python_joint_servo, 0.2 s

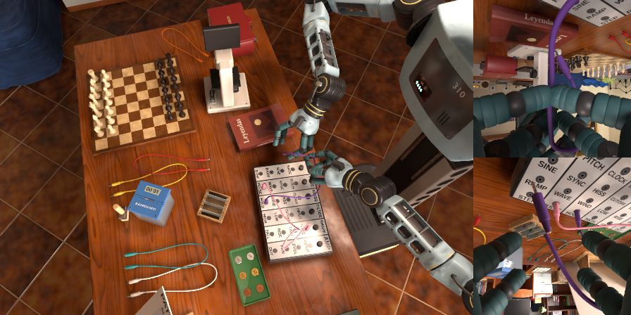R joints 59 55 -90 133 25 -62 -22, 431 -87 955, 57 30 -77, -41 91 5, 48, tips 18 -32 131, 19 32 131, -19 31 132, -19 -32 131. L joints 31 50 -74 128 -159 29 115, 375 -25 953, 41 -77 -50, 88 47 0, 0, tips 19 4 110, 19 -6 110, -19 -2 127, -19 10 131. Torso joints 775. Base. Camera 688 334 1874, -10 -43 -90, -96 27 -2
right.servo_j([1.028, 0.958, -1.566, 2.321, 0.428, -1.080, -0.392])
right.gripper.move(0.048)
right.move_thumb(0.018, -0.032, 0.131)
right.move_index(0.019, 0.032, 0.131)
right.move_middle(-0.019, 0.031, 0.132)
right.move_ring(-0.019, -0.032, 0.131)
left.servo_j([0.549, 0.875, -1.300, 2.231, -2.768, 0.503, 2.002])
left.gripper.move(0.000)
left.move_thumb(0.019, 0.004, 0.110)
left.move_index(0.019, -0.006, 0.110)
left.move_middle(-0.019, -0.002, 0.127)
left.move_ring(-0.019, 0.010, 0.131)
torso.move(0.775)
base.move(0.000, 0.000, 0.000)

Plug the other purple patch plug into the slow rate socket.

right.servo_j([1.181, 1.040, -1.488, 2.322, 0.703, -1.066, -0.520])
right.move_thumb(0.018, -0.032, 0.130)
right.move_middle(-0.019, 0.033, 0.131)
left.servo_j([0.572, 0.860, -1.310, 2.226, -2.745, 0.538, 1.995])
left.move_thumb(0.019, -0.010, 0.097)
left.move_index(0.019, 0.015, 0.088)
left.move_middle(-0.019, -0.003, 0.128)
left.move_ring(-0.019, 0.003, 0.128)
